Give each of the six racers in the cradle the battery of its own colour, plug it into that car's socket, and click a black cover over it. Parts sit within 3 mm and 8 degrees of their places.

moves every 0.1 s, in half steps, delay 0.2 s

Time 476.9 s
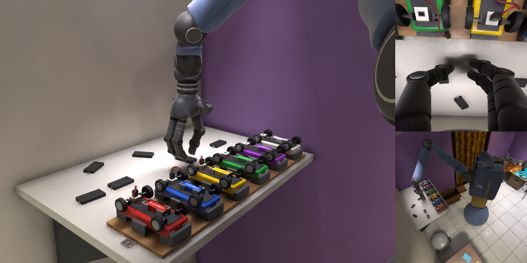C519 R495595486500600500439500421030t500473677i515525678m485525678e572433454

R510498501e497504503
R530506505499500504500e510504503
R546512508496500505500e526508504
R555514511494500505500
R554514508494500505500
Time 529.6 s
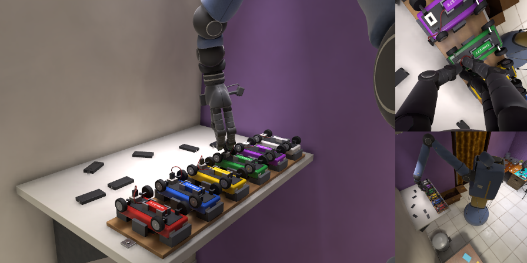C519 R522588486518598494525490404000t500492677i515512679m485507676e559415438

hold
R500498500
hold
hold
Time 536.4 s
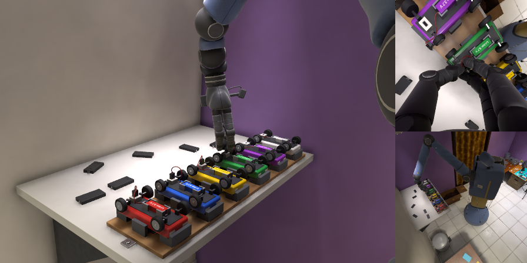C519 R523589486517598492513490401000t500496674i515514679m485503675e561417440

hold
R502500499
R503498497
R501496498
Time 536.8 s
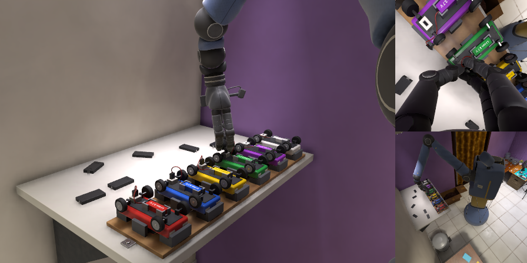C519 R522589487517598492513490401000t500496674i515513679m485503675e561417440

hold
R501496498
hold
hold
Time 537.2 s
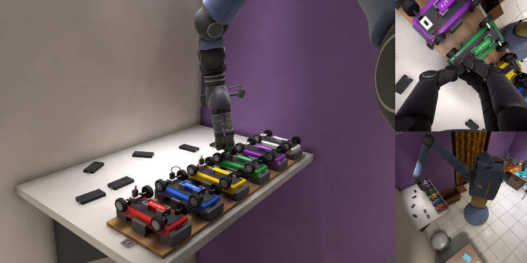C519 R522589487517598493513490401000t500496674i515513679m485503675e561417440

hold
R501498498
R501500498
hold
hold
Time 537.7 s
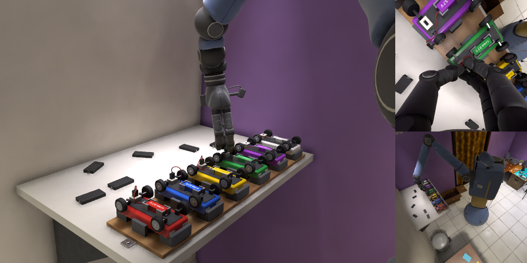C519 R522589487517598493513490401000t500496674i515513679m485503675e561417440

R502502499
hold
hold
hold
R502502499
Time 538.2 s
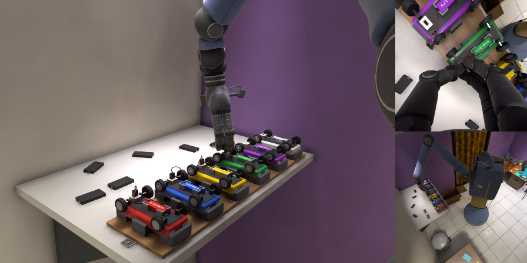C519 R522589487517598493513490401000t500496674i515513679m485503675e561417440

hold
hold
R501504496
hold
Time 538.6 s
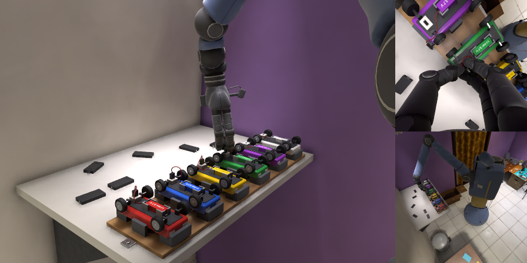C519 R522589487517598493513490401000t500496674i515513679m485503675e561417440

R503504497
hold
R502504499
hold
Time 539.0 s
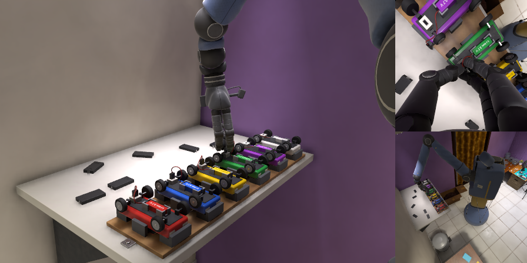C519 R522589487517598493513490401000t500496674i515513679m485503675e561417440

hold
R503506497
R503510497
R503512497
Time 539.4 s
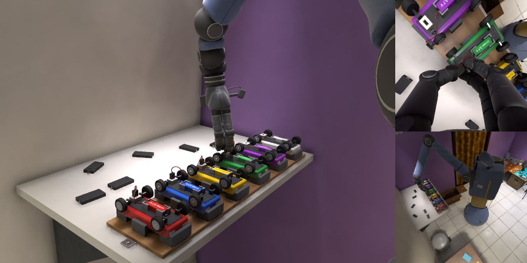C519 R522590487517598493513490401000t500496674i515513679m485503675e561417440

R503514497
hold
hold
hold
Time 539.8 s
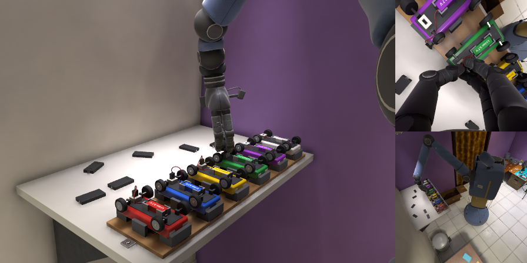C519 R522590486517598493513490401000t500496674i515514679m485503675e561418441

R502504499
R502498499
R502496499
R502492499
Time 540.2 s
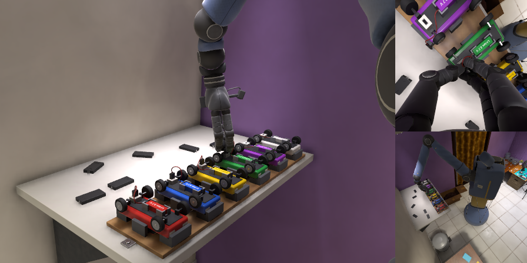C519 R522590487517598493513490401000t500496674i515514679m485503675e561418441

hold
hold
hold
Rt500509494m500507502
